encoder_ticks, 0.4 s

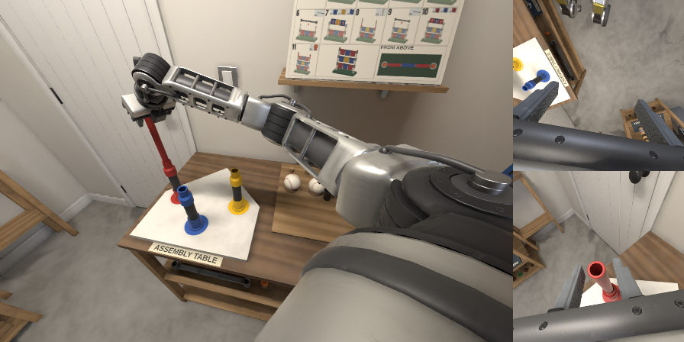R joints 81 28 -64 74 -133 69 37, 691 -158 369, 74 8 -67, 10 -99 0, 41. L joints 160 40 -112 100 -35 107 -122, 293 177 570, 0 0 -100, 0 100 0, 110. Torso joints 482. Base. Head -43 40. Camera 102 -58 584, 56 -52 -64, -68 -73 0
2968,2361,1325,2889,540,2836,2465,41,3865,2506,774,3187,1649,3270,662,110,482,0,0,2048,1558,2504

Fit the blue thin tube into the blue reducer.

3009,2393,1344,2948,567,2912,2476,41,3865,2505,774,3186,1649,3270,662,110,482,0,0,2048,1559,2504
